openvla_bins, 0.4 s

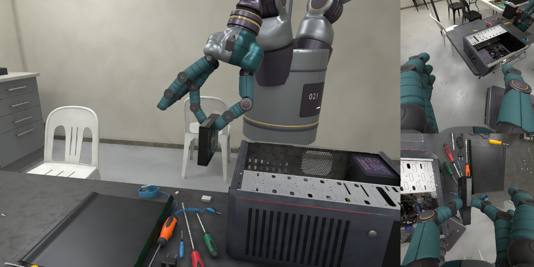R 29 -42 751, -33 94 13, -93 -35 14, 21, tips 0 -27 231, 37 124 232, 0 22 232, -37 138 227. L 747 -147 814, -56 70 -44, -75 -21 62, 202, tips 0 120 232, 37 -117 234, 0 -117 234, -37 -117 234. Camera 489, 2 -95 -31

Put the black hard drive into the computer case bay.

186 118 133 128 139 130 7 128 129 127 128 128 128 128 128 129 128 128 128 128 128 128 128 128 128 255 128 128 128 128 128 128 128 128 128 128 128 128
